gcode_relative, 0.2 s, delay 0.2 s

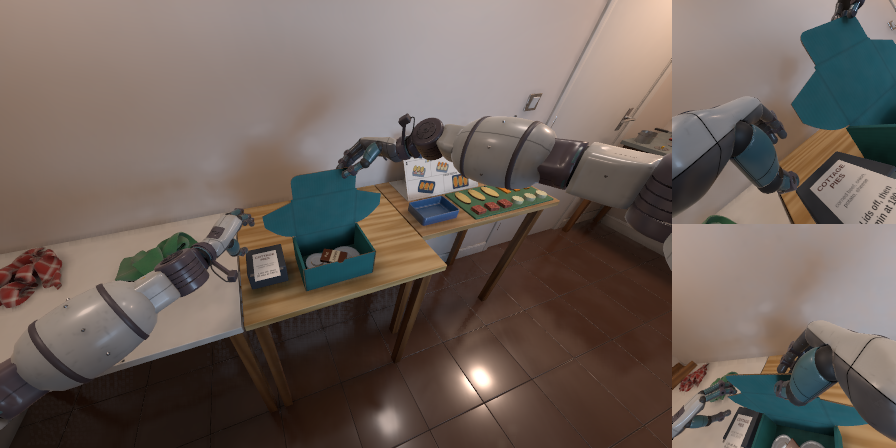R 825 -122 327, -16 80 -58, 98 20 0, 12, tips 22 40 153, 30 74 154, 6 71 155. L 764 200 148, 62 -18 -76, -74 20 -65, 66, tips 22 -15 153, 30 -101 155, 6 -101 154. Base. Head -7 39. Camera 138 -10 681, 77 -9 -63, -12 -99 0

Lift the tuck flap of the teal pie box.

T1 G91 G1 X0.0 Y0.0 Z0.0 A0.0 B0.0 C0.0 S0.0
T1 M100 (thumb) -0.9 2.3 0.0
T1 M100 (index) 0.0 -2.8 0.1
T1 M100 (middle) 0.0 -1.2 0.0
